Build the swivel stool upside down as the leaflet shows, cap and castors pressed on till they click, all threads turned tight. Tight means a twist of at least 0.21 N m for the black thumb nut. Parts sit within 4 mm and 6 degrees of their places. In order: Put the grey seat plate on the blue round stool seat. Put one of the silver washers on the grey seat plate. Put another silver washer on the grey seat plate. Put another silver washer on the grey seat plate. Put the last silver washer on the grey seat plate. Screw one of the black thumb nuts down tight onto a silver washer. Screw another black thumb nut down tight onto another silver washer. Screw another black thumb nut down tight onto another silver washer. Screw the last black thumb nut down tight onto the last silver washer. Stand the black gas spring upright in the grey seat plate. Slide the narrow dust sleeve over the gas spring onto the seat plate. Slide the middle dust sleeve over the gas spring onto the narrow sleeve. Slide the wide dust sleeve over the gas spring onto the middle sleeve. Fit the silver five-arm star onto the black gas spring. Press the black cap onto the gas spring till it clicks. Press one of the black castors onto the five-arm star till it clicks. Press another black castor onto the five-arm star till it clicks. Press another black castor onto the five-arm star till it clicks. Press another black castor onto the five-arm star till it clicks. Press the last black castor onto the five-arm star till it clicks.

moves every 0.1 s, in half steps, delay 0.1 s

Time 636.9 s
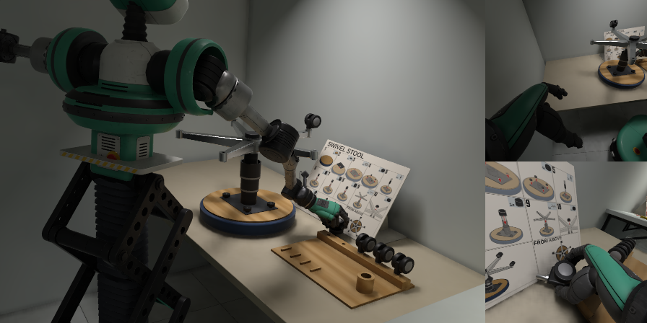C517 R591681667538587530589474461042t514517624i525577625m506571625r490541557l478541552e530593600 L355598739533588465428500430093t515507624i524399625m506399625r490460566l479461559e314542659

R534452456491488488500e543464446
R554468429485478483500r499501499e541464438
R571478408479472477500e534466430
R577476400477470475500e528466428
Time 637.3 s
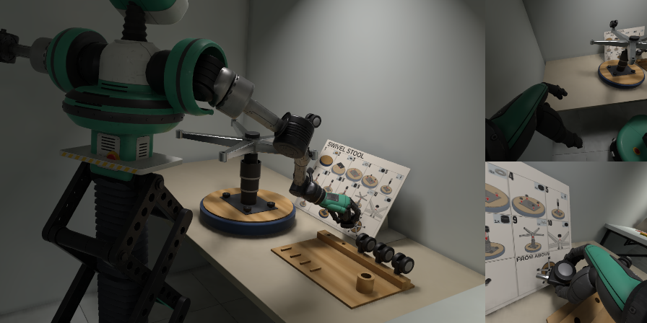C517 R599672656543586527589463474042t514517624i525577625m506571625r490542556l478541551e539586589 L355598739533588465428500430093t515507624i524399625m506399625r490460566l479461559e314542659

R571466402477466473500e524462427
R561452407475466471500e522454425
R546430418479470475500e522440421
R532408428485478483500
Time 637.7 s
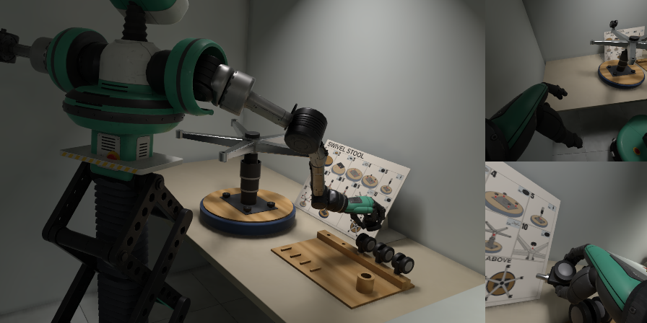C517 R614664636554581523583444503042t514517624i525577625m506571625r490542556l478541551e544577574 L355598739533588466428500430093t515507624i524399625m506399625r490460566l479461559e314542659

R517388441489486489500
R502378454494490492500
R490372468496492494500
R483370479498494496500
